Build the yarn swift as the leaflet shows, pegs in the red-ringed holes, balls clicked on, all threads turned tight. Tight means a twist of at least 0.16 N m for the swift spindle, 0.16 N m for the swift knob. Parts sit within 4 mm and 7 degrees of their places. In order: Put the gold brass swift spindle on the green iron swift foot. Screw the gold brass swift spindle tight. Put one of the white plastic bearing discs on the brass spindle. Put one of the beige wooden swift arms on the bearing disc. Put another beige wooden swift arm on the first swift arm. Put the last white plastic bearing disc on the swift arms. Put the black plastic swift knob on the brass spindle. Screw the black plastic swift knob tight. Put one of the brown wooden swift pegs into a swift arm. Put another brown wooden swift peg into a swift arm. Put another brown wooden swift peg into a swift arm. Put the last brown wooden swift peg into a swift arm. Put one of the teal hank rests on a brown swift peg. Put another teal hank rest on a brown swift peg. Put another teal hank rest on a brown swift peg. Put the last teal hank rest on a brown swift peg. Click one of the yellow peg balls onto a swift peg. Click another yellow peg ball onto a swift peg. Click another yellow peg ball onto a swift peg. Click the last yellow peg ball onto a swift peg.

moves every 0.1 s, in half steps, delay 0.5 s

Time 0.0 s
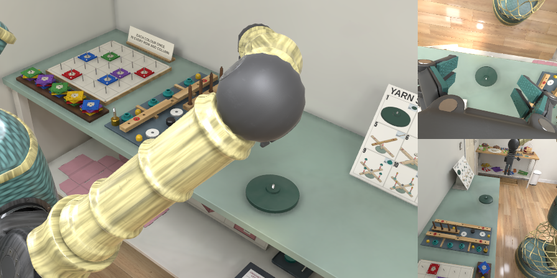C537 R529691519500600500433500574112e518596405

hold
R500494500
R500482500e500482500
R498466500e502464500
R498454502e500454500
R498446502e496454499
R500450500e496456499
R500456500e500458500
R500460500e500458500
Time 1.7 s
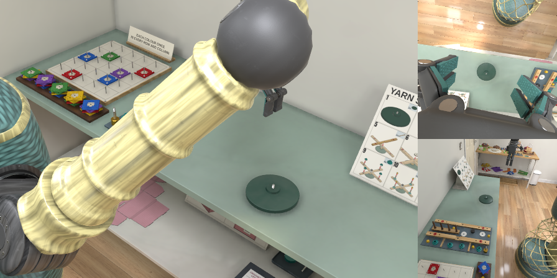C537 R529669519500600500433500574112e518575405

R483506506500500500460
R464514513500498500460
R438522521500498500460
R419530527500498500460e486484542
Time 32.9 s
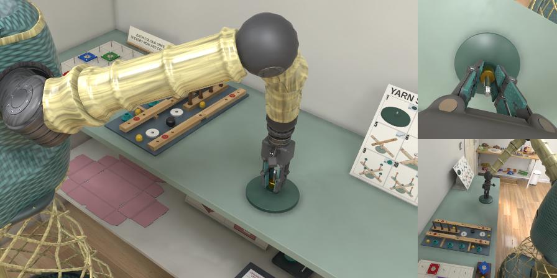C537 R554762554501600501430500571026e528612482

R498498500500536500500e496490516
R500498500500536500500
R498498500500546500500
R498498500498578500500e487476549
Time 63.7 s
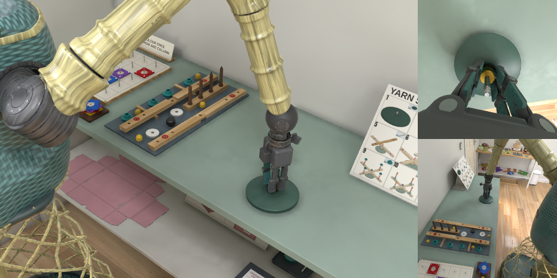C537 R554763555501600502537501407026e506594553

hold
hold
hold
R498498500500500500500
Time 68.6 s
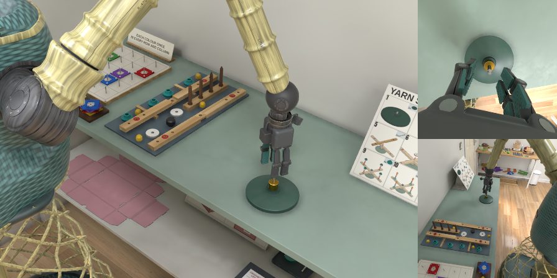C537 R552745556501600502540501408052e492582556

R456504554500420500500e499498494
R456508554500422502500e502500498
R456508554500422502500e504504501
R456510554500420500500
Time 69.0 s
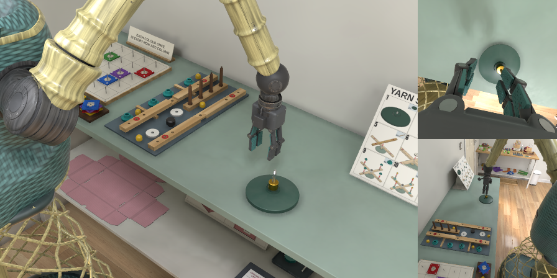C537 R543738568500600502586501448052e487575553

R456510554502420500500
R454508556502420502500
R454508554500420502500
R454510552500422500500
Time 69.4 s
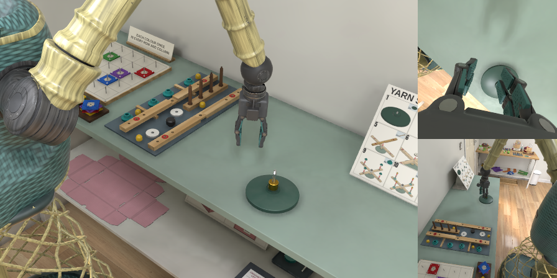C537 R535739578499600501600501499052e486575553

R452510552502422500500e509510505
R450510549502422500500e512512504
R451510547500422500500e509512509
R449510547500422502500e508514511
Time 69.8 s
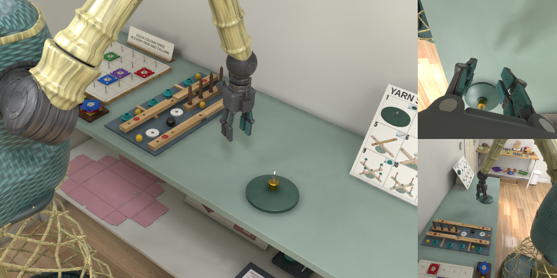C537 R524742592499600500578501563052e486576556

R447510547502422502500e506514511
R443510542502422500500e506514511
R442508540502420500500e506514513
R440508538502420500500e506514513
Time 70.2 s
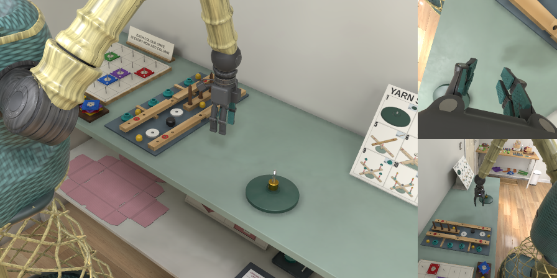C537 R514744603500600499529501596052e487579558

R438510536500422502500
R437510529500422502500
R436510525502422500500
R432510521502422500500e504514513
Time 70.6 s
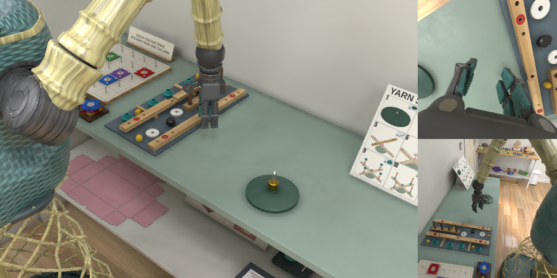C537 R502746613500600499469501595052e488582562

R431510514500422502500
R432512510500420502500
R434514509502420502500
R434518509502422502500
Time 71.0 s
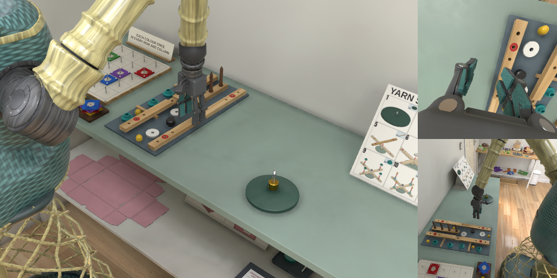C537 R490748620500600499425501566052e489584564

R436524509500424500500e506530527
R446532508500432500500e506534531
R461536504502446502500
R475530503502464502500
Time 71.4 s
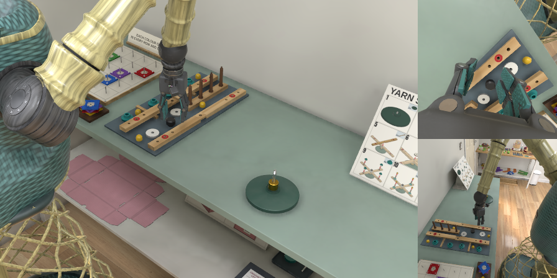C537 R474751624500600499400500504052e490589569

R488522500500480500500
R494510501500492500500
hold
R500500500500500500500
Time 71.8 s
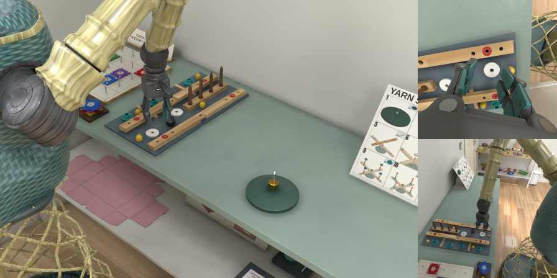C537 R461757626500600500413500452052e490596576

hold
hold
hold
R502520498
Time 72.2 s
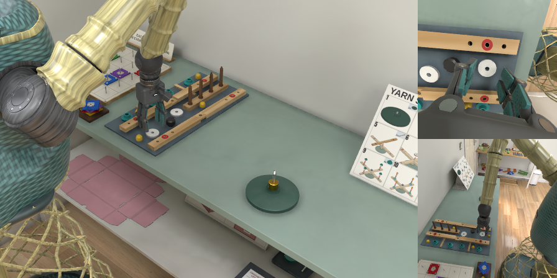C537 R459761626500600500420500440052e490598578

R502540498
R502540500
R500530502
R500516498e501512510
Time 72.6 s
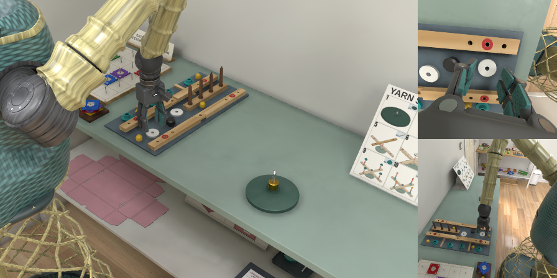C537 R459761626500600500420500440052e490598578

hold
hold
hold
R498500502500500500460
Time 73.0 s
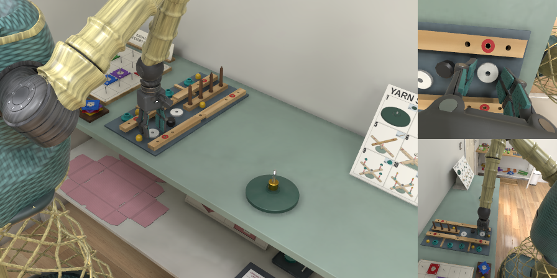C537 R459769627500600500420500440052e488603584

R498500502500500500460
R500500500500500500460
R500498500500500500490
R500498500500500500490
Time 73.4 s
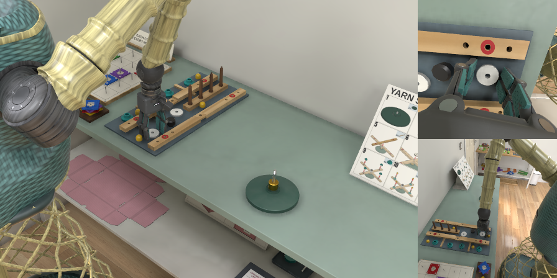C537 R459769626500600500420500440053e488603584

R500500500500500500490
hold
hold
hold
hold
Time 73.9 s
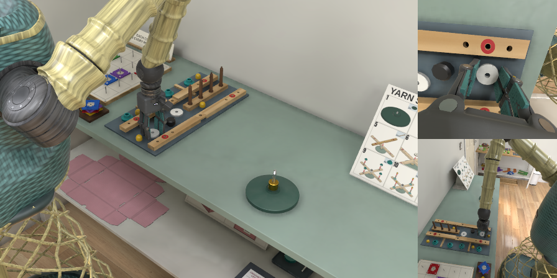C537 R459769626500600500420500440042e488603584

hold
R504480499
R510460497
R529444496
R550438493
R574442490e566484406
R589458488e570498407
R597472484
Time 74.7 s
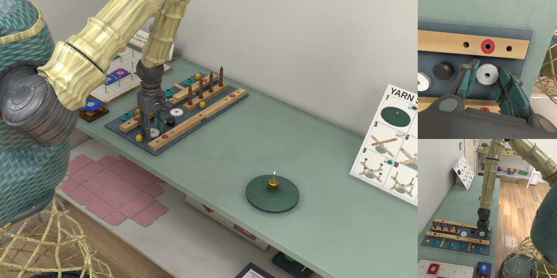C537 R460768626500600500420500440042e489602583

R600480478
R599482470
R595484459e544506417
R590486450e541506413
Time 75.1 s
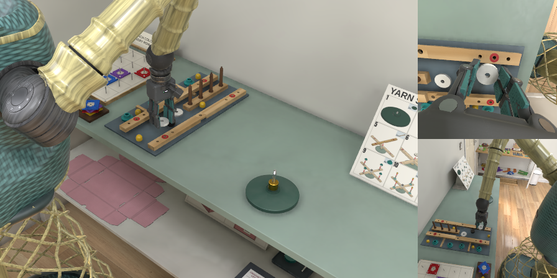C537 R470755625500600500420500440042e498596567

R587486442e535502410
R582484433e528498407
R575482428e522496406
R572484423e518498406
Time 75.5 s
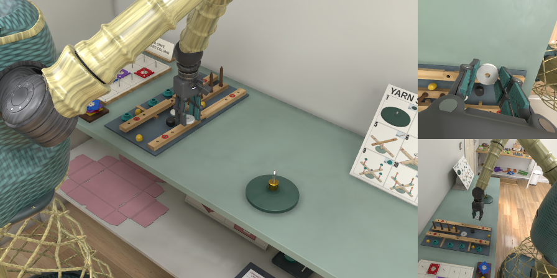C537 R492750619499600500420499440042e511598548

R570484421e514498405
R566486419500500500500e510500402
R564486418e506502404
R565484416e504504402
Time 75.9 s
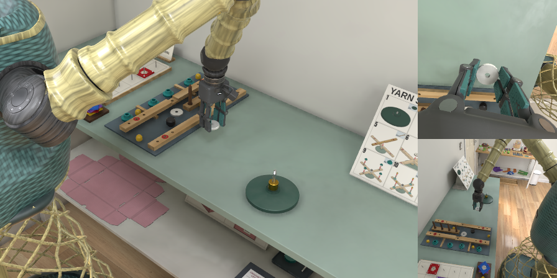C537 R513746604500600500420500440042e520599522

R562486418e501510405
R562490420e496510413
R559494424e495512421
R548500436e497514437
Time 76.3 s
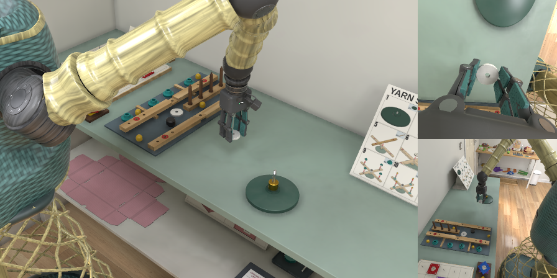C537 R528743586499600501420500440042e522599500

R537508451e500514458
R525512469e501512476
R512512484
R503506492
